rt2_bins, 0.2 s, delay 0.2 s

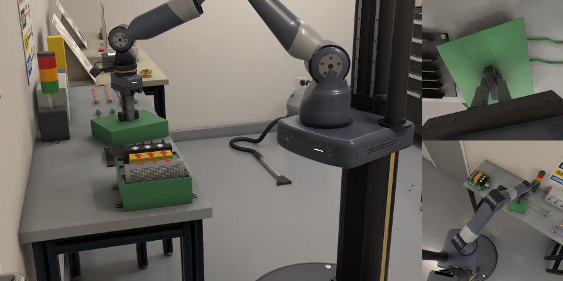R 508 -352 64, 0 0 -100, -6 -100 0, 18. Base. Camera 1221 1017 493, -56 -76 -32, -80 60 -2

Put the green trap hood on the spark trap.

0 133 140 161 128 128 138 255 128 128 128
